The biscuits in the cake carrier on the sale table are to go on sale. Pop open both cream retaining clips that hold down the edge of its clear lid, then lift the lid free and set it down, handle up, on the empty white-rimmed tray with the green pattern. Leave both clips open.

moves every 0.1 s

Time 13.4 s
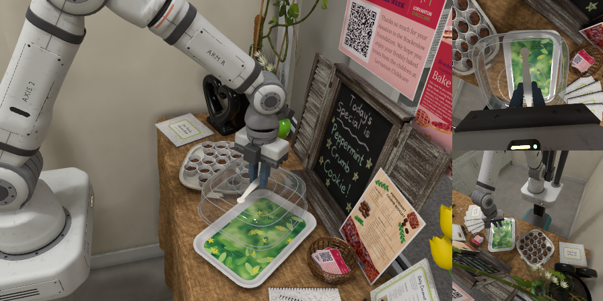C536 R522640408500600500577500436017e447526396

R509525473
R504524488500503499500
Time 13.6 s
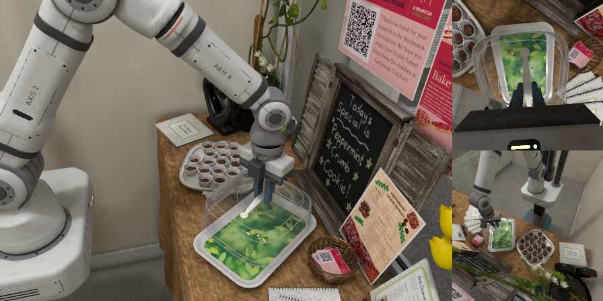C536 R523646403500600500574501433017e451528393

R500515498
hold
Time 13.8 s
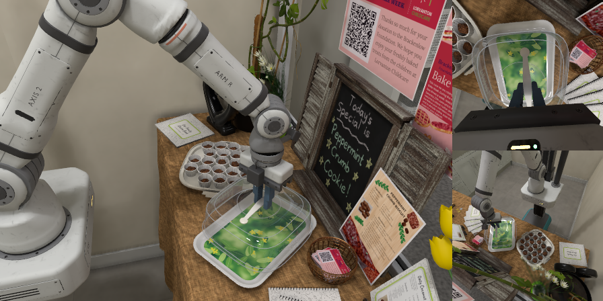C536 R523648403500600500574500433017e453529393

hold
hold
hold
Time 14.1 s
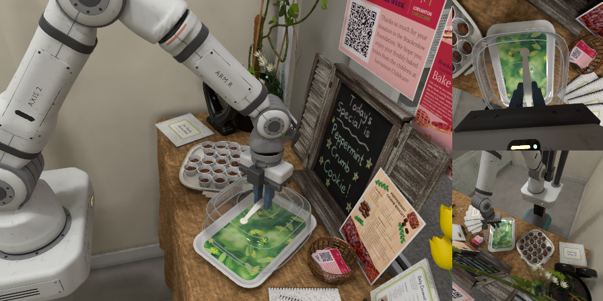C536 R523648403500600500574500433017e453529393

hold
R500504499
R499508499
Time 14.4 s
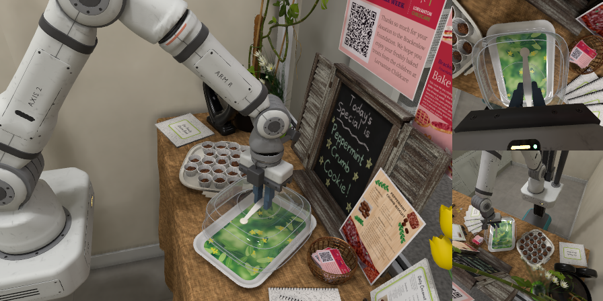C536 R523649403501600500574500433017e453529393

R499511499
R500509499
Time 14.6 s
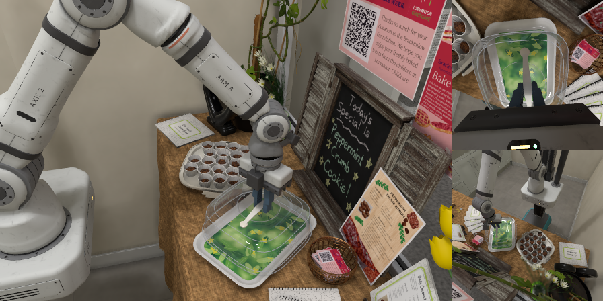C536 R523650403500600500574500433017e454530393

R500505499
hold
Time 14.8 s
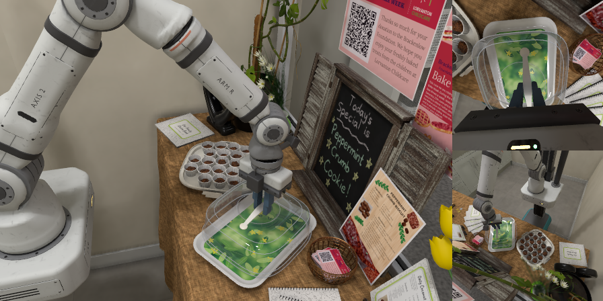C536 R523652403500600500574500433017e455531393

hold
R500502500500499501513
hold
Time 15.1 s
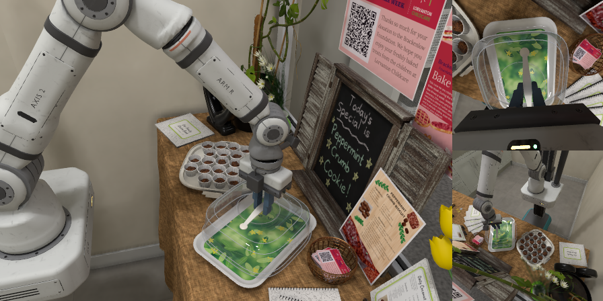C536 R523652403500600500574500433017e455531393

hold
hold
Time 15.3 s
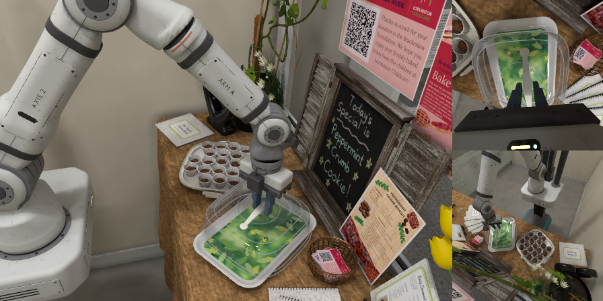C536 R523652403500600500574500433023e456531393

hold
hold
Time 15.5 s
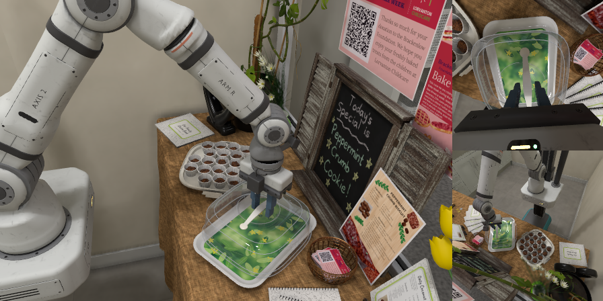C536 R523653403500600500574501433030e456531393

R500494500500500499540
R500483500500500499540
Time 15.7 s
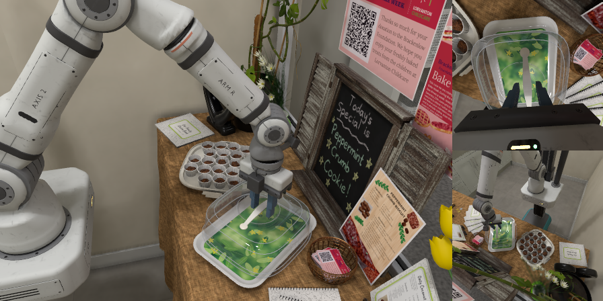C536 R523652403500600500574500433038e455531393

R498470500500500500540
R495458499500500500533
